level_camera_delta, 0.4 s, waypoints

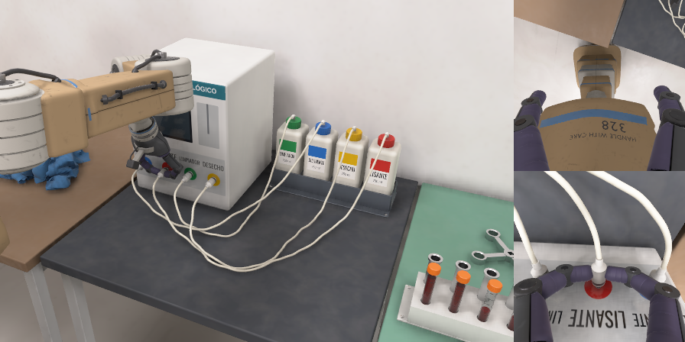R -219 620 1022, 14 94 31, -92 0 40, 10, tips 0 -14 129, 0 12 130. L -521 202 783, 0 100 0, 100 0 -6, 126, tips 0 75 146, 0 -74 147. Camera 695, 1 51 86, 100 -2 0

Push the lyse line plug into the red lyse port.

R504499510500500500490t500513492i500480487 L500500499
